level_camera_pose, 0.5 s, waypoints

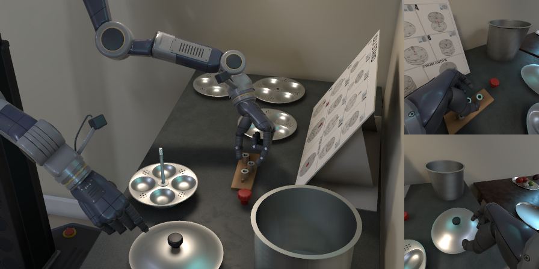R -155 771 863, 41 86 29, 59 0 -81, 34, tips 14 13 124, 15 81 125, 6 43 74, -10 40 66, -21 39 60. L 93 823 1134, -28 82 -50, -87 1 50, 21, tips 15 -22 124, 15 -72 125, 6 -43 74, -10 -40 66, -21 -39 59. Base. Camera 884, -1 55 83, 100 3 0
R461693466541586529559500419034t500500500i500500500m500500500r500500500l500500500 L523706533472582450413501550021t500500500i500500500m500500500r500500500l500500500 B500500500

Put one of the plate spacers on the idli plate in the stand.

R461693466541587529559500419034r500500499 L523706534473582451413500549021t501501499
